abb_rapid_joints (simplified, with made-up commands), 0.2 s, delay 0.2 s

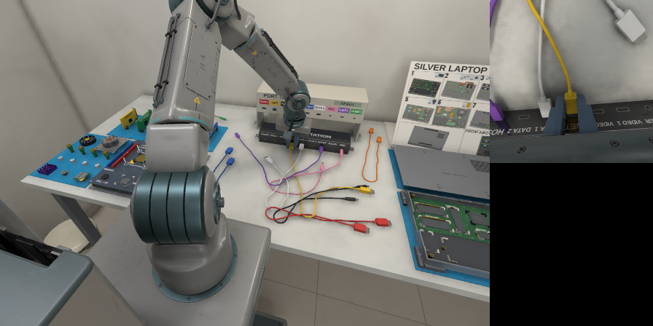R joints -17 50 -42 108 71 35 -71, 592 -115 25, 26 1 -97, -1 100 0, 14. Torso joints 594. Base. Camera -144 -176 550, 73 24 -64, 29 -96 -3
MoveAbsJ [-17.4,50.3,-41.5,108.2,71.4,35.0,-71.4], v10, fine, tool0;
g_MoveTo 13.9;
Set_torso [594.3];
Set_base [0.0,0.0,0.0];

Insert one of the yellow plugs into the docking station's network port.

MoveAbsJ [-17.3,51.5,-41.7,105.7,70.6,35.7,-69.3], v50, fine, tool0;
g_MoveTo 0.0;
Set_base [-0.1,0.0,0.0];
